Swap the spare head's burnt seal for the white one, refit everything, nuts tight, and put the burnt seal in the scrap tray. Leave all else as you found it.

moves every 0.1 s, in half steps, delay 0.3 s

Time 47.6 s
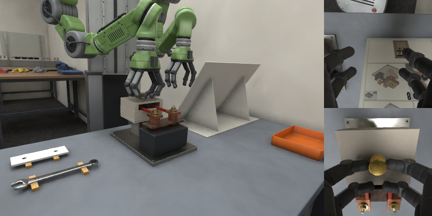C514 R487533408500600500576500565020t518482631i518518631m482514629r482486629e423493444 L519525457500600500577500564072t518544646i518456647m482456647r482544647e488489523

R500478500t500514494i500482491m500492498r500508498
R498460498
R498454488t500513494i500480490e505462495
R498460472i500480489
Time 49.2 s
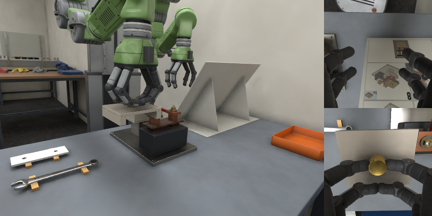C514 R486531359499600501576500565018t518483631i518517631m482506626r482494626e438480419 L519525457500600500577500564072t518544646i518456647m482456647r482544647e488489523

R498576454
R498552468
R498526486
hold
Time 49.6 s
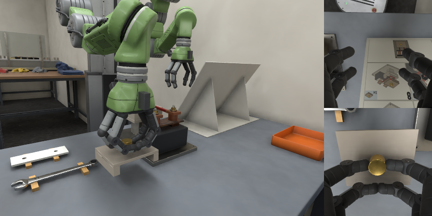C514 R485551346499600501576500565018t518483631i518517631m482506626r482493626e442484410 L519525457500600500577500564072t518544646i518456647m482456647r482544647e488489523

hold
hold
hold
hold
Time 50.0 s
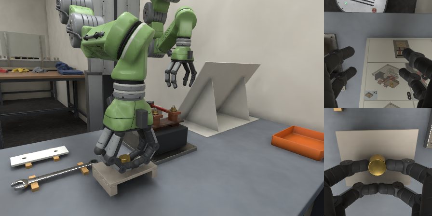C514 R485557343500600500576500565018t518483631i518517631m482506626r482493626e443484406 L519525457500600500577500564072t518544646i518456647m482456647r482544647e488489523

R500506500
R500514502
R500516502
R500512502
